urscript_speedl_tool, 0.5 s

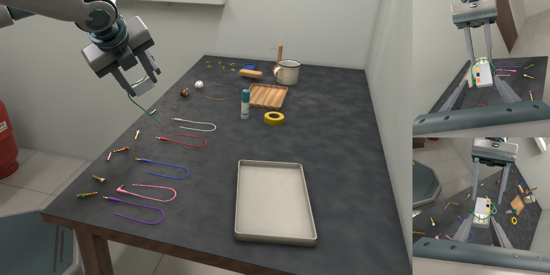R -151 303 768, 15 78 61, 83 -43 35, 47. L -164 320 848, 53 44 -73, -83 43 -35, 76. Camera 532, 0 50 86, 100 0 0

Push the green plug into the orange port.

speedl(in_tool([-0.050, 0.067, 0.024, -0.10, -0.17, 0.38]), a=5) # right
rq_move(181) # right
speedl(in_tool([-0.017, -0.002, -0.140, 0.00, 0.00, 0.00]), a=5) # left
rq_move(103) # left
